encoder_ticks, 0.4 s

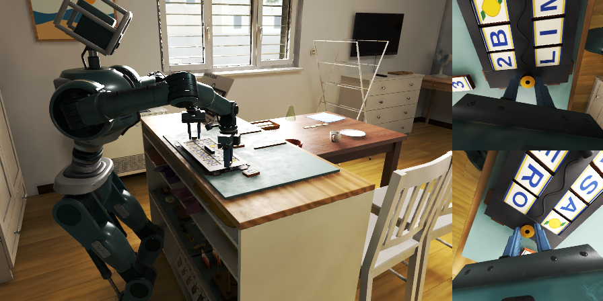R joints 105 11 -120 83 -71 67 84, 491 -33 45, 0 -1 -100, 35 94 0, 27. L joints 74 74 -82 127 -98 86 147, 348 296 45, 1 0 -100, -100 -8 -1, 31. Torso joints 404. Base. Camera 425 -1159 522, 5 93 -36, 100 -5 0
3239,2174,685,2987,1240,2805,3004,27,2890,2895,1114,3494,931,3030,3722,31,404,0,0,2048

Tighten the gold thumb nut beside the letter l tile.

3238,2172,686,2986,1241,2804,3003,15,2888,2896,1115,3492,931,3028,3726,15,404,0,0,2048
